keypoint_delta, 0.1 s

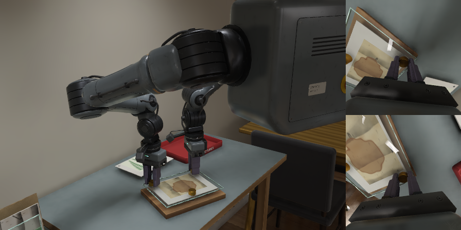R 70 624 1219, 0 100 0, -27 0 96, 25. L -81 624 1131, 0 100 0, -86 0 52, 25. Base. Camera 682, 0 32 95, 100 1 0

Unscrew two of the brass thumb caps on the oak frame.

R499499500502500528498500471 L499499499518500478481500522 B500500500
